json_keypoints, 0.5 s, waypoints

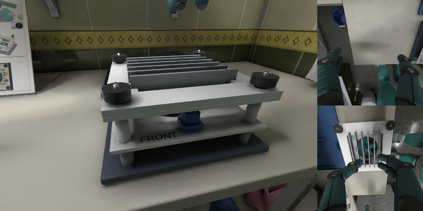R 377 -66 927, 0 -1 -100, -100 -9 0, 36, tips 0 -27 146, 12 26 146, -12 26 147. L 382 269 904, 0 0 -100, 0 -100 0, 126, tips 0 75 145, 12 -74 147, -12 -74 147. Base. Head -8 29. Camera 181 -12 897, 86 -12 -49, -14 -99 0
{"right": {"points": [377.2, -65.1, 1047.0, 404.5, -63.9, 926.9, 349.2, -68.6, 927.1], "thumb": [0.0, -26.7, 145.7], "index": [11.5, 26.1, 146.5], "middle": [-11.5, 25.8, 146.6]}, "left": {"points": [382.5, 269.1, 1023.6, 382.5, 195.5, 903.9, 382.3, 341.6, 903.3], "thumb": [0.0, 75.1, 145.4], "index": [11.5, -74.1, 146.5], "middle": [-11.5, -74.1, 146.5]}, "base": [0.0, 0.0, 0.000], "head": [-0.138, 0.511]}

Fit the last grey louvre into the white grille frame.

{"done": true}
